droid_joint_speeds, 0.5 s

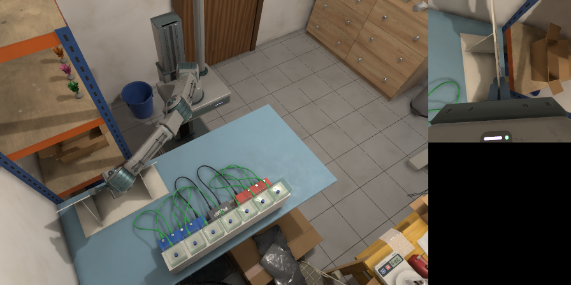R joints 29 67 -59 43 18 84 23, 433 -572 238, -47 -31 -83, -87 -1 50, 3. Torso joints 509. Base. Camera 1020 -444 1266, -45 29 -84, 52 85 2

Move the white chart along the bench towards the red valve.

[0.00, -0.02, 0.00, 0.00, -0.01, 0.02, -0.01, 1.00, 0.000, 0.000, 0.000, 0.000]
